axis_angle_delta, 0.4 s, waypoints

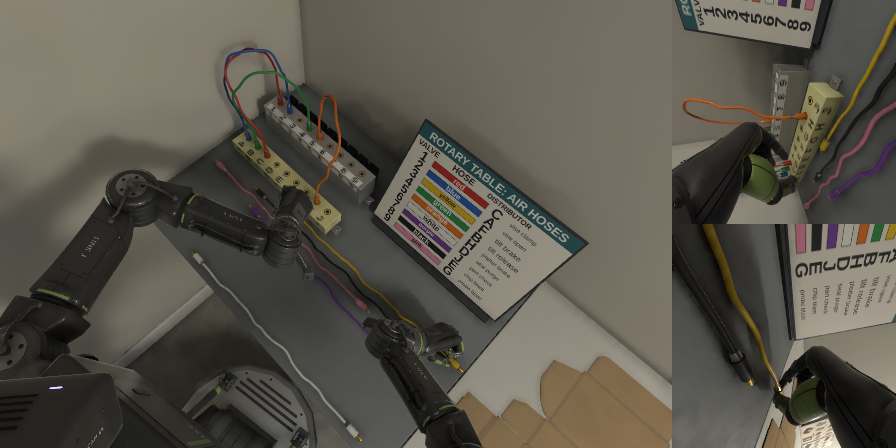R 498 -370 25, -14 -72 -68, 98 -19 0, 1, tips 16 36 123, 16 58 124, 7 45 63, -10 43 56, -22 42 51. L 562 150 114, 13 72 -68, -98 18 0, 13, tips 15 -27 124, 15 -67 125, 6 -43 74, -10 -40 66, -22 -39 59. Base. Camera 241 -212 1034, 35 23 -91, 57 -82 1

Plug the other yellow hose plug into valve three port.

right position: -1.9 -9.5 -0.1; rotation: 0.98 -0.17 -0.09 0.1; gripper: 0.0; thumb: 0.5 3.2 -1.6; index: 0.6 -3.1 -1.7; middle: 0.0 0.0 0.1; ring: 0.0 0.0 0.0; little: 0.0 0.0 0.0
left position: 0.4 -11.9 -2.1; rotation: 0.44 -0.17 -0.88 0.9; gripper: 1.4; thumb: 0.0 0.0 0.0; index: 0.0 0.0 0.0; middle: 0.0 0.0 0.0; ring: 0.0 0.0 0.0; little: 0.1 0.0 -0.1
base: 0.0 0.0 0.0
